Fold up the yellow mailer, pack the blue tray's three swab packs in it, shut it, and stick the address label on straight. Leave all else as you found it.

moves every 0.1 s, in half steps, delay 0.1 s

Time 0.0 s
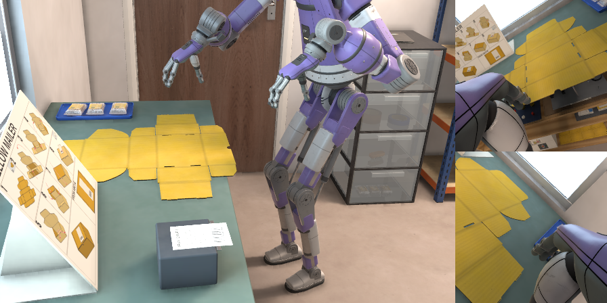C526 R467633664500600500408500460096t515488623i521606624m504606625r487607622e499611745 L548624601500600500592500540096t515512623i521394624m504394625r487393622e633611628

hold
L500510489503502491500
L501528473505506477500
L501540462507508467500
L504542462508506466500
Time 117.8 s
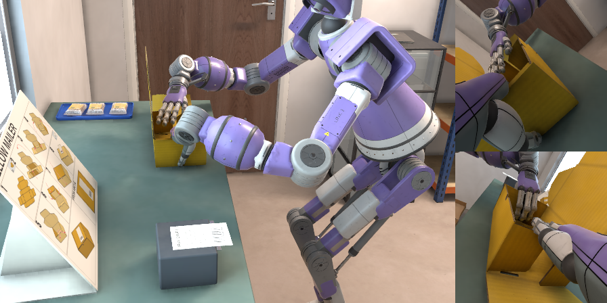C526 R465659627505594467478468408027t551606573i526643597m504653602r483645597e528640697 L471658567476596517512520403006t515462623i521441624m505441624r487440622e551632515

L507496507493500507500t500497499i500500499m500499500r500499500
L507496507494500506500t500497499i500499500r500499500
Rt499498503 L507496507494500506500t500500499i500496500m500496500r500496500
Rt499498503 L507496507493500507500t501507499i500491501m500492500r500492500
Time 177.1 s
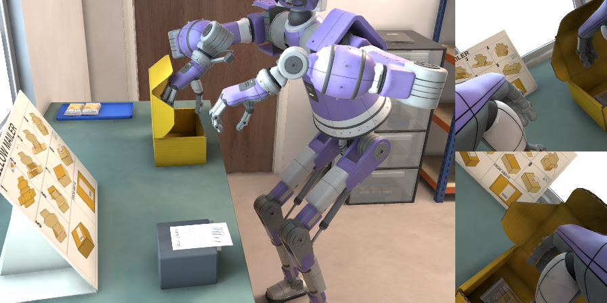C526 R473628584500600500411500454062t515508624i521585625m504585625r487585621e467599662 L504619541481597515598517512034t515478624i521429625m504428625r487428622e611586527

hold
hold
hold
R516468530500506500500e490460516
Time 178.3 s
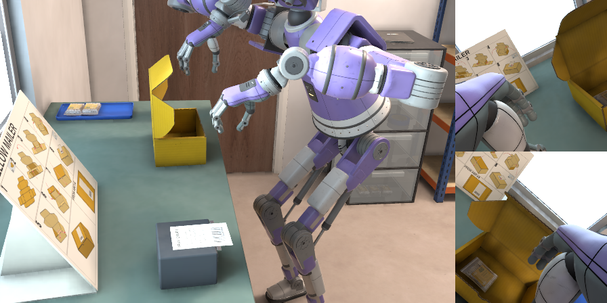C526 R483603609499600499405499470066t515506624i521587625m504587625r487588621e467563681 L505619540481597515598517512034t515478624i521429625m504428625r487428622e611587527

R423508570501512499500e502516595
R410528558501508499500e500540583
R409534548501506501500
R406536545501506501500
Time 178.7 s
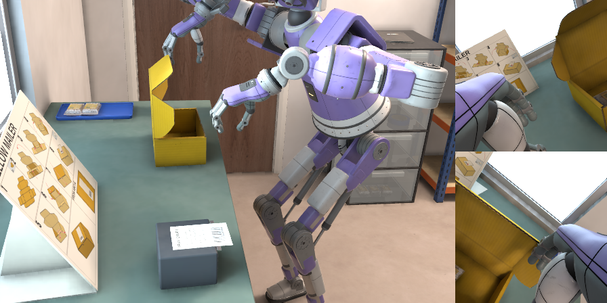C526 R468603625501600500402500478066t515506624i521587625m504587625r487588621e468563702 L505619540481597515598517512034t515478624i521429625m504428625r487428622e611586527

R406538545500506500500
R406540545500506500500
R407540543500506503500
R409540542500506503500
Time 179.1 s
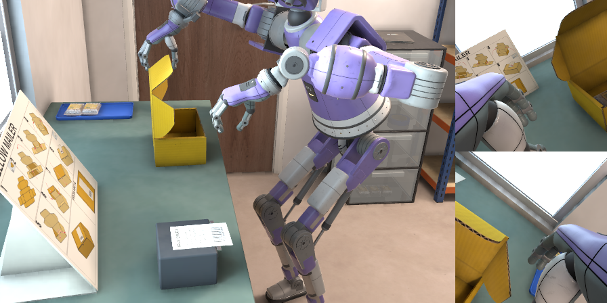C526 R448611635501600500402501482066t515506624i521587625m504587625r487588621e469573715 L505619540481597515598517512034t515478624i521429625m504428625r487428622e611587527

R406540545500506500500
R406538545500506500500
R407538543499506501500
R407538543499506501500
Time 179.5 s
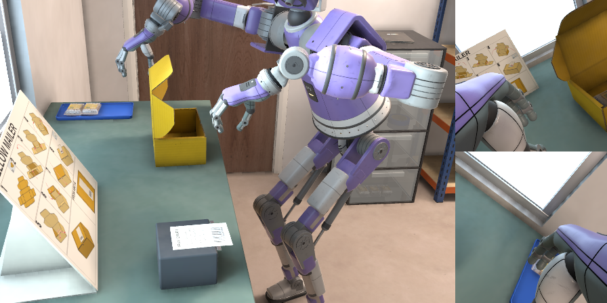C526 R428620644501600500401501486066t515506624i521587625m504587625r487588621e471579721 L505619540481597515598517512034t515478624i521429625m504428625r487428622e611587527

R409538542499506501500
R406538542500506503500e497510497
R407538541500506503500
R406538542500506500500
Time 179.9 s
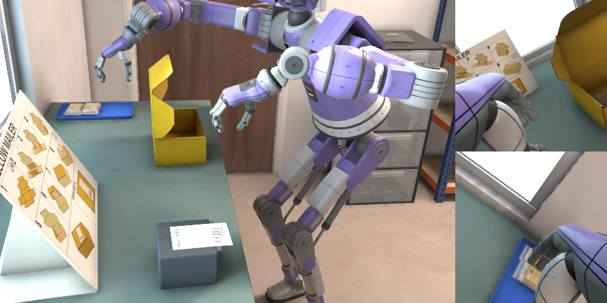C526 R409628654501600500400501490066t515506624i521587625m504587625r487588621e471583722 L505619540481597515598517512034t515478624i521429625m504428625r487428622e611587527

R414534539500506500500
R445522525
R482506504
hold
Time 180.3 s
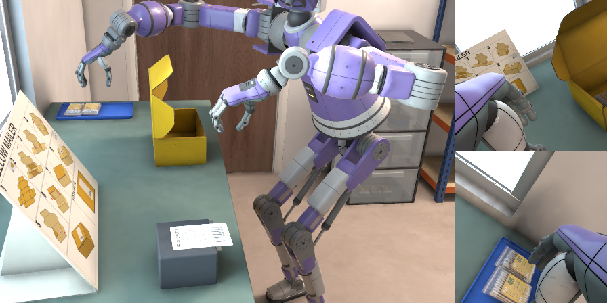C526 R392636663501600501400501494066t515506624i521587625m504587625r487588621e469586718 L504619540481597515598517512034t515478624i521429625m504428625r487428622e611587527

R501498496
hold
hold
hold
R500500497
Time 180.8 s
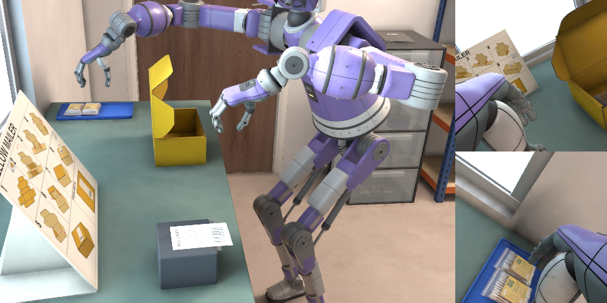C526 R392635662500600500400500494066t515506624i521587625m504587625r487588621e469586718 L505619540481597515598517512034t515478624i521429625m504428625r487428622e611587527

R500500497
hold
hold
R500530497
R500562494
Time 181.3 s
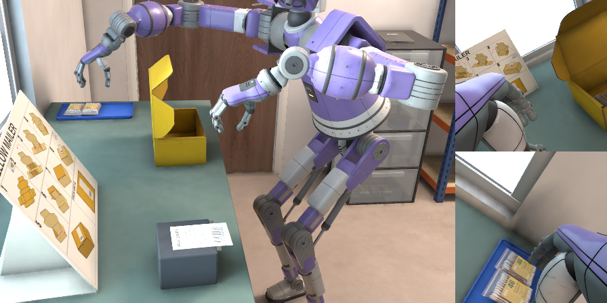C526 R392635662500600500400500494066t515506624i521587625m504587625r487588621e469586718 L505619540481597515598517512034t515478624i521429625m504428625r487428622e611587527

R500572494500498500500
R500560494e499516493
R500546497
R499536499
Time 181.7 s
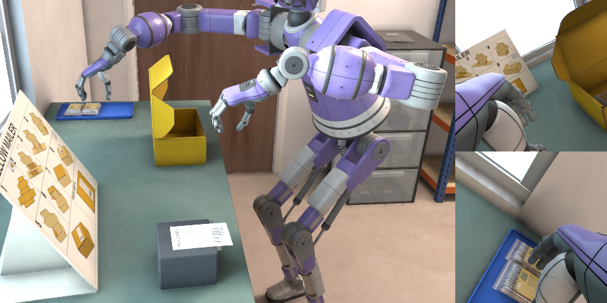C526 R392648661500600500400500493066t515506624i521587625m504587625r487588621e468591717 L505619540481597515598517512034t515478624i521429625m504428625r487428622e611587527

R500524500
hold
hold
hold
